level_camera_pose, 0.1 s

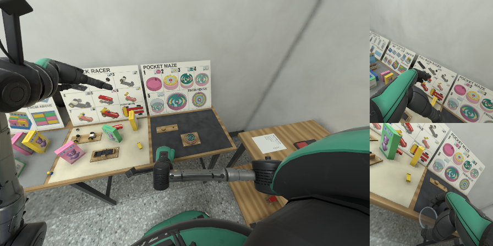R -88 572 275, -4 99 17, -6 -17 98, 56, tips 15 9 125, 24 79 125, 7 80 125, -10 41 63, -21 40 57. L -247 185 320, 35 62 70, 87 6 -49, 96, tips 15 12 123, 21 -106 124, 4 -106 125, -13 -107 122, -28 -104 102. Camera 1346, 2 74 67, 100 -3 0
R478643319496599517494483598056t500500500i500500500m500500500r500500500l500500500 L438546330535562570587506451096t500500500i500500500m500500500r500500500l500500500

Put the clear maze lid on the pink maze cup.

R480640320497599515494484599041t500503500i500499501m500499500l500500501
